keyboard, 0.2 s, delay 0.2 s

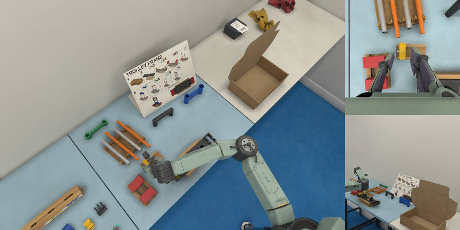R -82 1033 259, -31 89 34, 74 0 68, 40. Base. Camera 1142, 3 89 46, 100 -3 0

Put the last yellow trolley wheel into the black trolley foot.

> a3 f9 w3
